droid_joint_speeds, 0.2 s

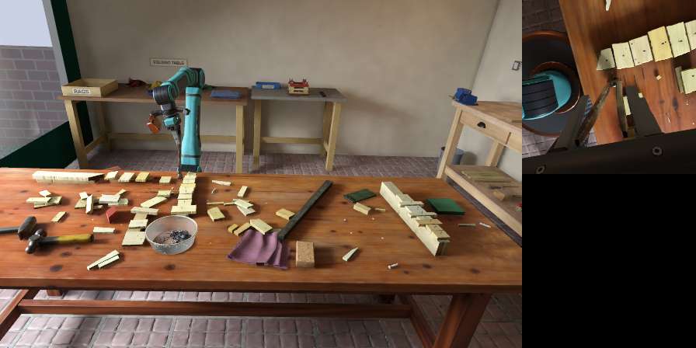R joints 5 -28 121 13 88 85, 369 26 983, 0 23 -97, 100 0 0, 39. Base. Camera 1882 379 1543, -90 3 -44, 2 100 4

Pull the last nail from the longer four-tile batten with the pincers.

[0.02, 0.00, 0.01, 0.00, 0.00, -0.02, 0.60, 0.000, 0.000, 0.00]
